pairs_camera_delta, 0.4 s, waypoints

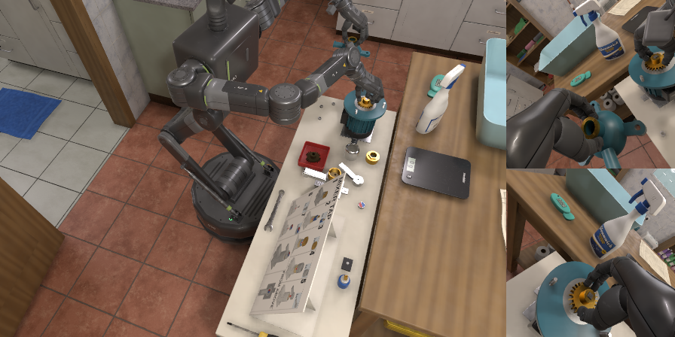R 421 -259 1382, 5 56 82, 99 7 -11, 32, tips 15 23 125, 24 71 126, 6 70 125, -10 42 59, -22 41 53. L 385 -493 1442, 4 57 82, -94 -27 23, 26, tips 16 -24 124, 24 -65 125, 6 -66 125, -10 -43 56, -22 -42 51. Base. Camera 1976, -4 -57 -82

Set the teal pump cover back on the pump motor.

R: position x=-1 y=-10 z=-17 grip=+3 thumb thumb_x=+0 thumb_y=-2 thumb_z=+0 index index_x=+0 index_y=+2 index_z=+0 middle middle_x=+0 middle_y=+1 middle_z=+0 ring ring_x=+0 ring_y=-2 ring_z=+6 little little_x=+0 little_y=-1 little_z=+6 | L: position x=+0 y=-1 z=-2 grip=-15 thumb thumb_x=+2 thumb_y=-22 thumb_z=-7 index index_x=-3 index_y=+12 index_z=-4 middle middle_x=+0 middle_y=+9 middle_z=-4 ring ring_x=+0 ring_y=+0 ring_z=-1 little little_x=+1 little_y=+0 little_z=+0
